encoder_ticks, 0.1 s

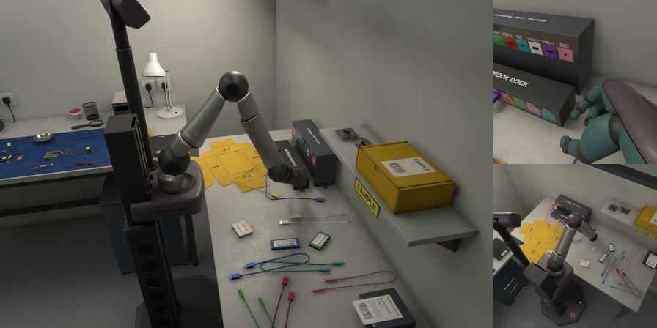R joints 6 41 -9 114 -81 -48 87, 526 64 937, -8 61 -79, 99 13 0, 16, tips 15 25 124, 15 68 125, 6 44 75, -10 40 66, -22 39 59. Torso joints 726. Base. Camera 151 -1165 1819, 13 84 -53, 98 -17 -4
2118,2515,1948,3341,1129,1506,3033,16,15,25,124,15,68,125,6,44,75,-10,40,66,-22,39,59,726,0,0,2048

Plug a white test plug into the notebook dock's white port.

2154,2577,1921,3220,934,1395,3086,16,15,25,124,15,68,125,6,43,74,-10,41,66,-21,39,59,726,0,0,2048
